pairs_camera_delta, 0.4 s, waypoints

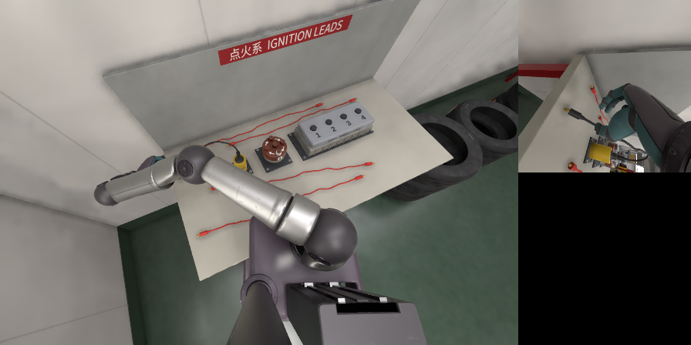R -371 -11 820, 68 8 73, -27 -89 36, 28, tips 15 25 124, 23 69 126, 6 68 125, -10 40 66, -21 39 60. Base. Camera 837, 0 -43 -90

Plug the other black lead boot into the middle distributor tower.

position x=+10 y=+25 z=+62 rotation rx=+1.7 ry=-0.8 rz=-3.0 grip=-1 thumb thumb_x=+0 thumb_y=+0 thumb_z=+0 index index_x=+0 index_y=+0 index_z=+0 ring ring_x=+0 ring_y=+0 ring_z=+0 little little_x=+0 little_y=+0 little_z=+0 | base forward=+0 left=+0 turn_left=+0.0
